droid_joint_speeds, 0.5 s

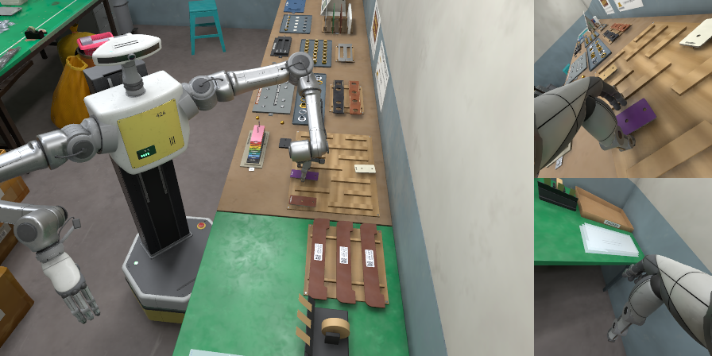R joints 7 97 -10 135 63 -59 56, 518 -428 190, 0 0 -100, 100 0 0, 104, tips 9 -10 133, 25 112 135, 7 113 135, -11 113 131. L joints 67 87 -93 107 -100 94 -14, 395 502 24, 0 0 -100, 64 -76 0, 63, tips 12 -11 134, 26 -91 136, 7 -90 136, -11 -44 71. Torso joints 656. Base. Camera 1272 -376 1139, -58 45 -68, 62 78 -2

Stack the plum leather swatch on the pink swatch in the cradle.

[0.00, 0.00, 0.00, 0.00, 0.00, 0.00, 0.00, 0.00, 0.000, 0.000, 0.000, 0.000, 0.000, 0.000, 0.000, 0.000, 0.000, 0.000, 0.000, 0.000, -0.01, -0.02, 0.00, -0.01, -0.01, -0.01, 0.01, 0.68, 0.002, -0.011, -0.001, 0.000, 0.017, 0.000, 0.000, 0.015, -0.001, 0.000, 0.000, 0.000, 0.000, 0.000, 0.000, 0.000]
